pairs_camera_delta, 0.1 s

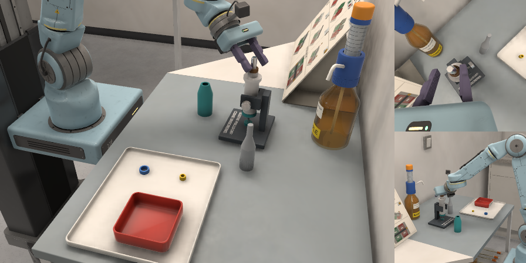R 111 -144 817, 49 86 -13, -77 37 -51, 40. Camera 544, 0 -81 -59

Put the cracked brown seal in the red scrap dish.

position x=+0 y=+0 z=+0 grip=-39
